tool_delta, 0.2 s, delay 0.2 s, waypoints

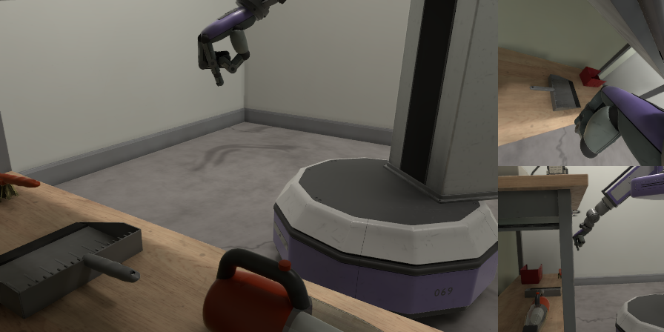R -51 104 771, 0 100 0, -98 0 -21, 0, tips 22 45 80, 18 50 119, 6 37 88, -9 31 78, -20 32 71. Camera 438, 0 33 94, 100 -1 0

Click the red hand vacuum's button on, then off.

R500500550500500500500t500500500i500500500m500499499r500500500l501501501
